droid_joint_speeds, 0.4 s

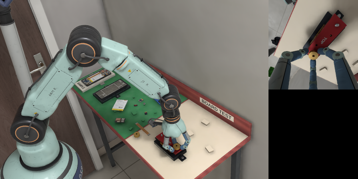R joints 2 33 103 0 36 -37, 484 -14 55, 0 0 -100, 82 57 0, 30, tips 0 -23 147, 20 11 146, -20 11 147. Torso joints 281. Base. Camera 400 -815 959, -3 81 -59, 98 -9 -18

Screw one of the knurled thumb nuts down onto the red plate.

[0.00, 0.00, 0.01, 0.00, -0.01, -0.72, 0.94, 0.000, 0.018, 0.000, -0.010, -0.005, 0.000, 0.013, -0.005, 0.000, 0.000, 0.000, 0.000, 0.000]
